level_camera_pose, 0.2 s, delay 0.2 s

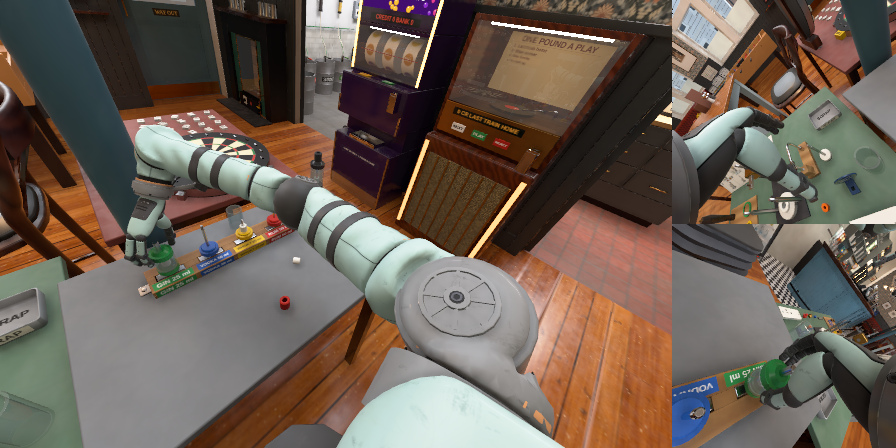R -318 422 343, 0 100 0, -26 0 -96, 47, tips 13 9 105, 17 70 106, 3 69 106. L -481 232 28, 0 100 0, 79 0 -61, 81, tips 13 10 103, 18 -89 104, 3 -90 105. Base. Head -52 37. Camera 515, 7 66 74, 99 -11 0
R420606336500600500474500404047t500500500i500500500m500500500 L380558257500600500579500439081t500500500i500500500m500500500 B500500500 E500500

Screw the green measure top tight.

R421605336501600500473500404042t500505500i500497500m500496500
